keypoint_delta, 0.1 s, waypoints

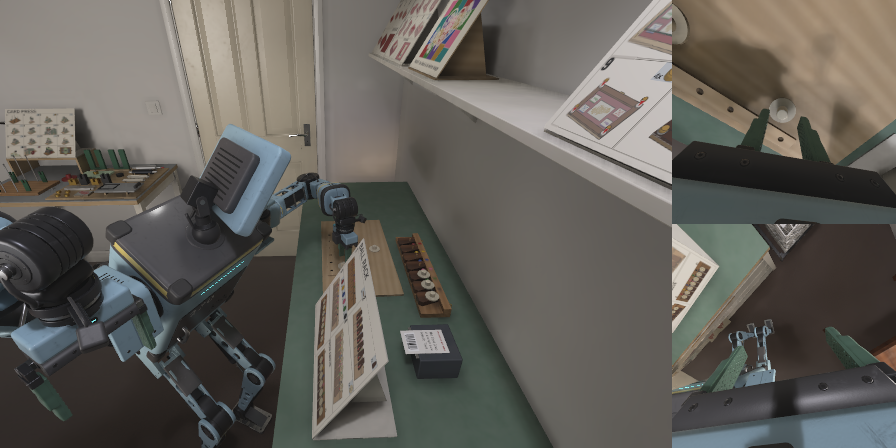R -318 408 292, 0 100 0, -47 0 -88, 110. L 30 736 1012, 0 100 2, 44 2 -90, 40. Base. Camera 793, 0 51 86, 100 0 0

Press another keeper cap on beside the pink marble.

R500500500 L502500501497499498497500498 B500499500
